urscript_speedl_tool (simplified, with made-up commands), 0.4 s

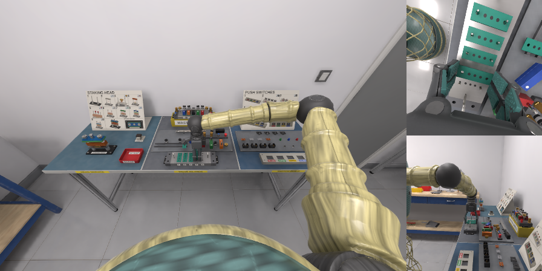R -35 634 536, 0 100 1, 0 -1 100, 72. Head -10 42. Camera 684, 0 67 74, 100 0 0

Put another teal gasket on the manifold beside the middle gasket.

speedl(in_tool([0.001, -0.002, 0.024, 0.00, 0.00, 0.00]), a=5)
rq_move(103)
set_head([0.00, 0.00])
